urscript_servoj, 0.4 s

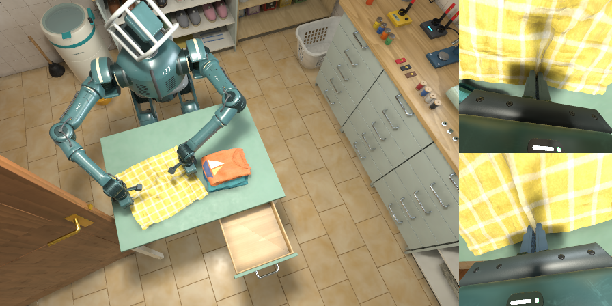R joints 94 39 -110 75 -80 73 -70, 552 -250 815, -1 4 -100, 97 24 0, 4. L joints 100 18 -116 89 -79 62 -9, 480 41 817, 3 -9 -100, -97 -24 -1, 3. Torso joints 317. Base. Camera 1015 108 2184, -39 11 -92, 26 97 0
servoj([1.6370, 0.6725, -1.9130, 1.3074, -1.3988, 1.2754, -1.2169]) # right
rq_move(245) # right
servoj([1.7462, 0.3169, -2.0293, 1.5620, -1.3765, 1.0799, -0.1633]) # left
rq_move(249) # left
set_torso([0.317])
set_base([0.000, 0.000, 0.0000])

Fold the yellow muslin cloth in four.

servoj([1.6694, 0.6861, -1.8953, 1.3196, -1.3816, 1.3142, -1.2201]) # right
rq_move(255) # right
servoj([1.7792, 0.3280, -2.0052, 1.5719, -1.3497, 1.1160, -0.1698]) # left
rq_move(253) # left
set_base([0.000, 0.000, 0.0001])
